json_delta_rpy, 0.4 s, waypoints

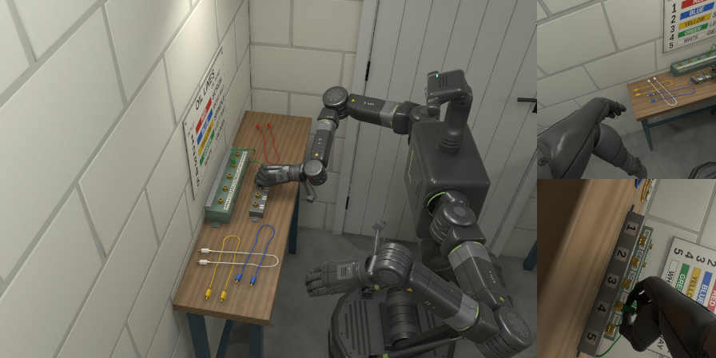R 567 -197 54, 57 -73 -37, 80 60 5, 0, tips 16 37 105, 19 58 108, 7 45 63, -10 43 55, -22 42 51. L 348 402 256, 0 -34 -94, -100 0 0, 96, tips 15 12 123, 21 -106 124, 4 -106 125, -13 -107 122, -28 -104 102. Base. Camera 475 1147 1296, 4 -73 -69, -100 -5 0

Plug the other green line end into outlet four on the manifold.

{"right": {"position": {"x": -0.7, "y": 0.6, "z": 2.1}, "rotation": {"roll": 0.2, "pitch": -0.1, "yaw": 0.0}, "grip": 0.04, "thumb": {"thumb_x": -0.1, "thumb_y": -3.2, "thumb_z": 0.1}, "index": {"index_x": -0.2, "index_y": 1.8, "index_z": -0.1}, "middle": {"middle_x": 0.0, "middle_y": -0.5, "middle_z": -0.6}, "ring": {"ring_x": -0.4, "ring_y": -0.5, "ring_z": 0.5}, "little": {"little_x": 0.9, "little_y": 0.6, "little_z": -0.6}}, "left": {"position": {"x": -0.9, "y": 0.1, "z": -0.1}}, "base": {"forward": 0.1, "left": 0.0, "turn_left": 0.0}}
